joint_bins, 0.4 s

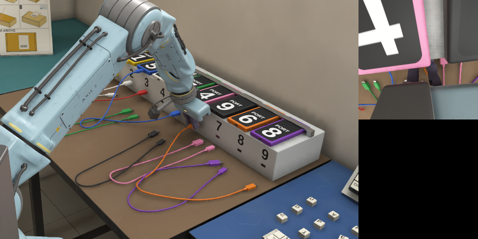R joints 44 51 20 83 -50 40 38, 611 -363 38, 22 -26 -94, -77 -63 -1, 14. Torso joints 459. Base. Camera -579 -296 679, 88 -3 -47, 0 -100 6

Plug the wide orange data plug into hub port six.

127 125 128 133 129 130 130 0 128 128 128 128
